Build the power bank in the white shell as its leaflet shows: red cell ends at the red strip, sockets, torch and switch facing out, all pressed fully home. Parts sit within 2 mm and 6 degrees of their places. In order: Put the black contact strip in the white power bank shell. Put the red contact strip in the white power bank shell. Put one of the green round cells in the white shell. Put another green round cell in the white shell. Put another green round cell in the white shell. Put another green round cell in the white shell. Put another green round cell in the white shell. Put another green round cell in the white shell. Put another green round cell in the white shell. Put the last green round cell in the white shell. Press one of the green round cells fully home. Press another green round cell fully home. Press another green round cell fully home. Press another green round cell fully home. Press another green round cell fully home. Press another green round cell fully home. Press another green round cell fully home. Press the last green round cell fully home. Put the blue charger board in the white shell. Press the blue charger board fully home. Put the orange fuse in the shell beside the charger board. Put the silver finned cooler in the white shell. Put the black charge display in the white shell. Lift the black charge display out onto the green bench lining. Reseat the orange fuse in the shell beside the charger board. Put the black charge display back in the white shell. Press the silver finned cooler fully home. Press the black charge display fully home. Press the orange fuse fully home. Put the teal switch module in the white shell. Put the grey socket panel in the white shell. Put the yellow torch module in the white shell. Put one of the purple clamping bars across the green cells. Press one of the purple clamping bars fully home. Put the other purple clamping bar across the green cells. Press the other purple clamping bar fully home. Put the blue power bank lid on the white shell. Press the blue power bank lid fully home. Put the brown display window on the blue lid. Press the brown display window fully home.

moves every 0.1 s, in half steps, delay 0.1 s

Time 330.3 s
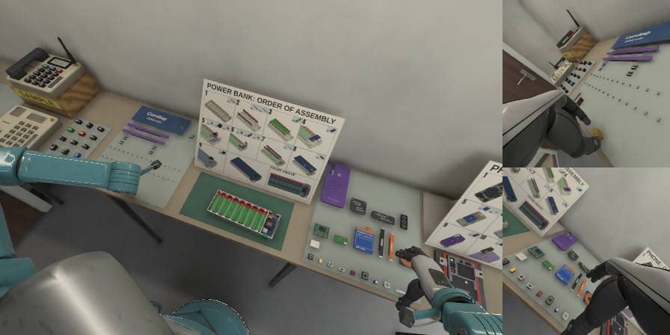C559 R593654270500600500533500594096t515488623i521606624m504606625e587653192 L410683337499600500584501446016t516475624i515432626m507456574e365611311

L500512500
hold
hold
Lt500496500i500506499
hold
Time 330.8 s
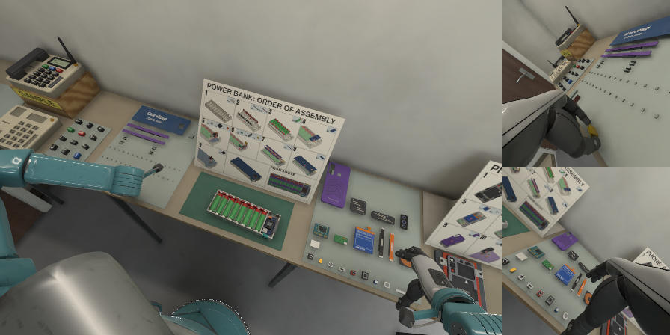C559 R593654269500600500533500594096t515488623i521606624m504606625e587653192 L410685337499600500584501446016t516475624i515432626m507456574e365611311

Lt500496500i500506500
Lt499496500i500504500
Li500504500
Lt500499499i500502499
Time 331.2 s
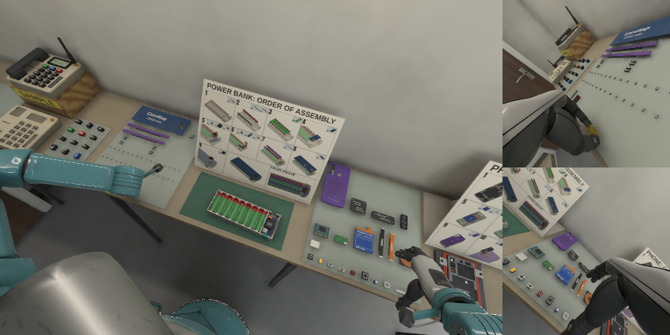C559 R593654270500600500533500594096t515488623i521606624m504606625e587653192 L410685337499600500584501446009t515471624i515438626m507456574e365611311

Lt501495498i501506498m500500499
Lt501492498i501508497m500500497
hold
Lm500500497
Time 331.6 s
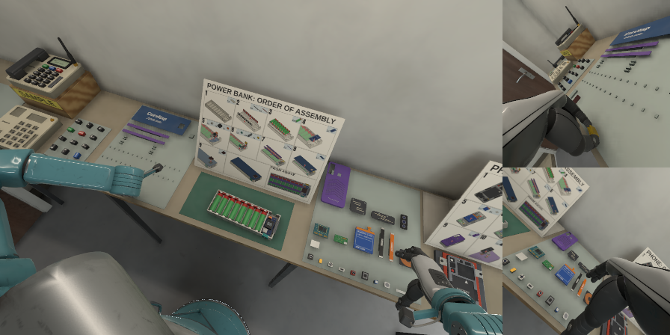C559 R593654270500600500533500594096t515488623i521606624m504606625e587653192 L410685337499600500584501446007t515470624i516440625m507456572e365611311

Lt501492498m500500497
Lm500500497
Lm500500497
L500490500
